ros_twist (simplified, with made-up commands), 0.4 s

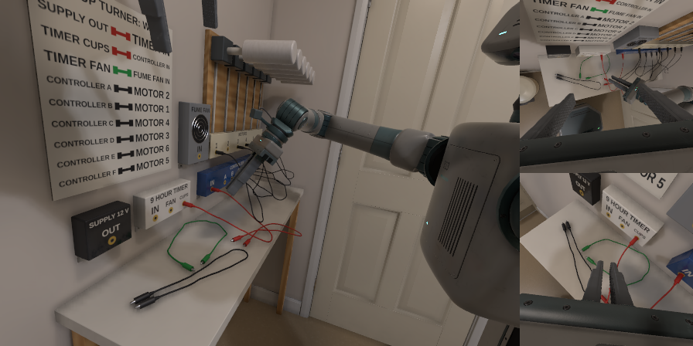R 600 -52 189, 47 33 -82, 59 -81 0, 13. L 594 163 514, 18 -49 -85, 0 -87 50, 128. Base. Camera 336 510 403, 31 -92 -25, -93 -34 10

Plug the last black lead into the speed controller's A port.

right_twist: {linear: {x: 0.000, y: 0.226, z: -0.143}, angular: {x: -0.12, y: 0.12, z: 0.63}}
right_gripper: {position: 0.013}
left_twist: {linear: {x: 0.000, y: 0.001, z: 0.000}, angular: {x: 0.00, y: 0.00, z: 0.00}}
left_gripper: {position: 0.128}
cmd_vel: {linear: {x: 0.000, y: 0.000}, angular: {z: 0.000}}
